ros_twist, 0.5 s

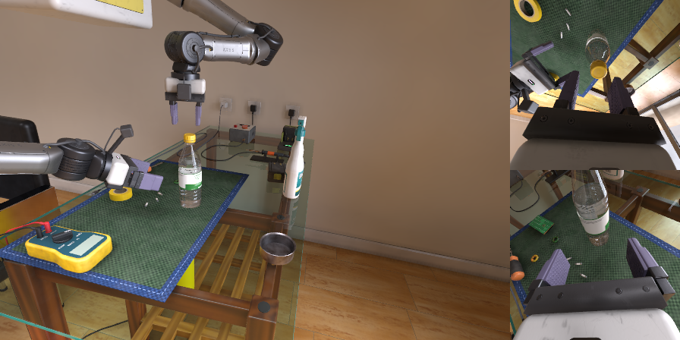R 161 -32 120, 58 70 -41, 77 -63 0, 94. L 229 51 261, 0 0 -100, 93 36 0, 48. Base. Camera 556 -590 421, -18 90 -38, 97 23 8

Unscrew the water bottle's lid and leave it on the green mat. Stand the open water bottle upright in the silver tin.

right_twist: {linear: {x: 0.109, y: 0.121, z: -0.043}, angular: {x: 0.00, y: 0.00, z: 0.00}}
right_gripper: {position: 0.081}
left_twist: {linear: {x: 0.012, y: 0.003, z: -0.057}, angular: {x: 0.00, y: 0.00, z: 0.00}}
left_gripper: {position: 0.044}
cmd_vel: {linear: {x: 0.000, y: 0.000}, angular: {z: 0.000}}
